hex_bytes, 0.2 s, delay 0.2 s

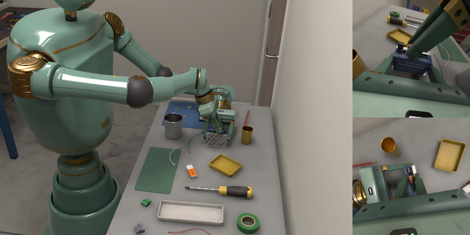R 157 723 1117, 41 91 -10, -24 0 -97, 20. L 154 768 1123, -21 38 -90, -97 0 23, 80. Base. Camera 801, 0 52 85, 100 0 0

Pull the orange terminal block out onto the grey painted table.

7FA7FF800800800800D048008008008008008005E8800800800
